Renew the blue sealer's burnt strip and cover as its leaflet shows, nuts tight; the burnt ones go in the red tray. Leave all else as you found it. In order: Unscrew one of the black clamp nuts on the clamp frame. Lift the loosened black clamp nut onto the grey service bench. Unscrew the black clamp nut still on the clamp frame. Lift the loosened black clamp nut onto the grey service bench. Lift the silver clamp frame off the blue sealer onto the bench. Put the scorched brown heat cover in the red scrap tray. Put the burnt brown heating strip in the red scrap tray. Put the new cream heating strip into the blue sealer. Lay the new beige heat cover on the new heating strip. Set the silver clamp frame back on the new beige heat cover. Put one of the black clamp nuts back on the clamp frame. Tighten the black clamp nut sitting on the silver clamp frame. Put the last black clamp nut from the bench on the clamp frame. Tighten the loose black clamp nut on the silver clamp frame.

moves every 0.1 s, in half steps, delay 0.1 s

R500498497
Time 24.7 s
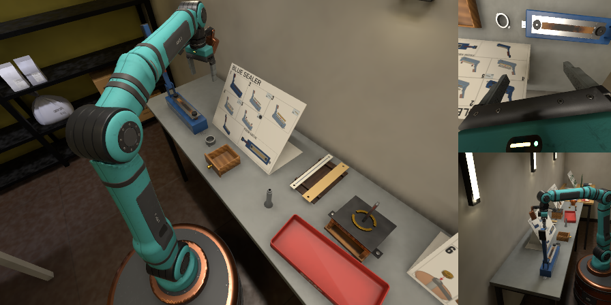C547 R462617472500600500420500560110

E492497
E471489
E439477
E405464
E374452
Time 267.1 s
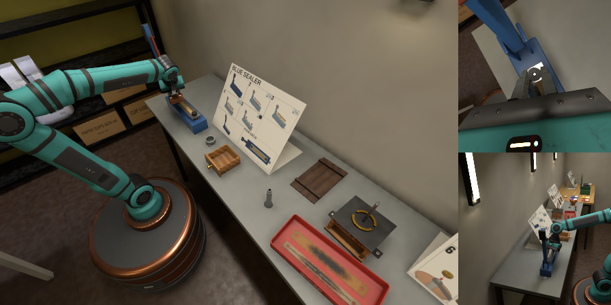C547 R415656502486587547595499530025

R502496496502594502500
R502496498502576502500
R500496498502548502500
hold
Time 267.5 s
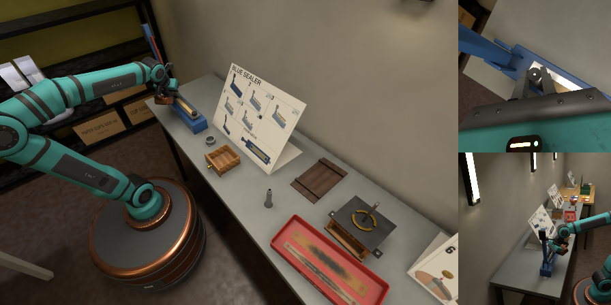C547 R415656502515587548596499472024

hold
hold
hold
hold
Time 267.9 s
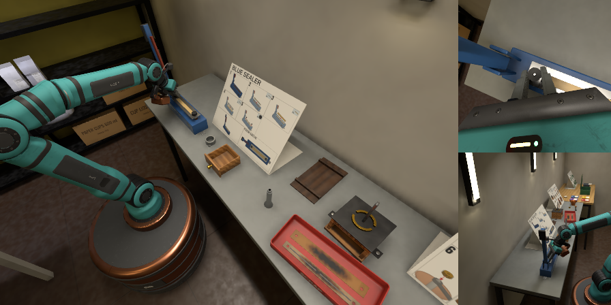C547 R415656502519587546593500463024

R499496496500486500512
R499496496500470500500
R499496496500446500500
R497498499500428500500
R498498501500416500500
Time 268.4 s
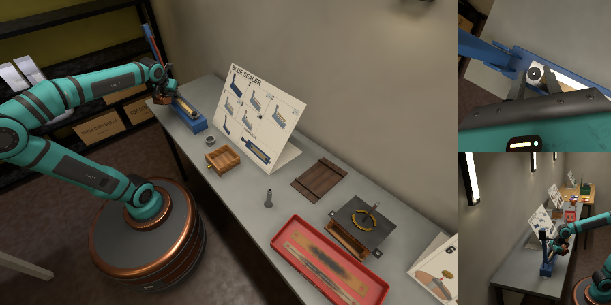C547 R415655502513587548597499474036

R496498501500406502500
R496498500500394500500
R496498500500382500500
R497498497502368500500
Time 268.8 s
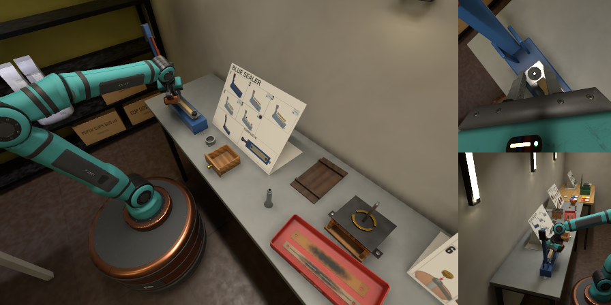C547 R415656502490587548598500521036

R497496497502354501500
R496498495501344503500
R497498495499340501500
R496498495498338501500
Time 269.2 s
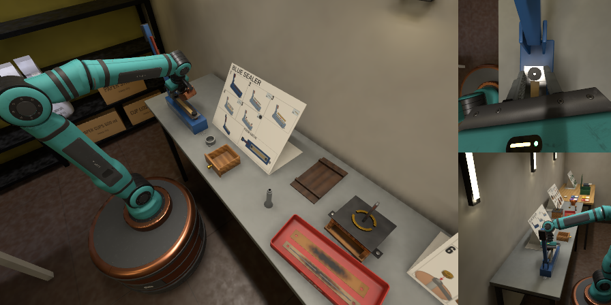C547 R415656502461587530559499581036

R499498494498338501500
R499498494498350502500
R500498494498368502500
R499496496498406502500
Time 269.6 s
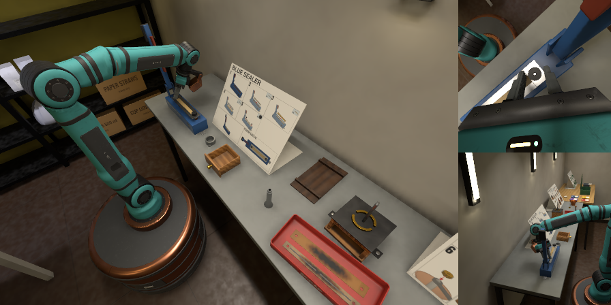C547 R414656501452587490479500598036

hold
hold
hold
hold
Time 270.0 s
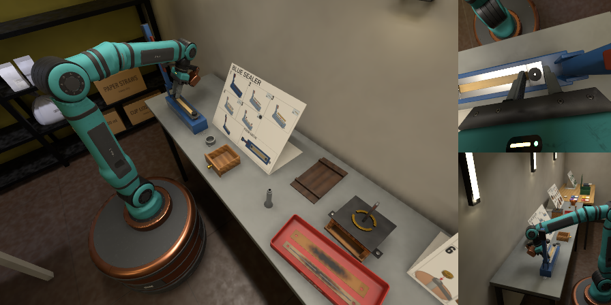C547 R414655501460587471442500581036

hold
R500498500500514500464
R500498500500534500500
R498498499500574500500
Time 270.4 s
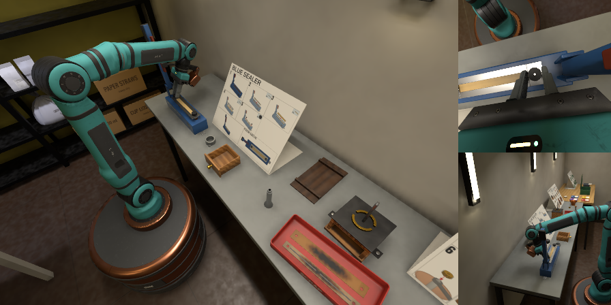C547 R414655501459587471442500582028

R499500502500612500500
R499500502500642500500
R499500502500656500500
R502500502500662500500
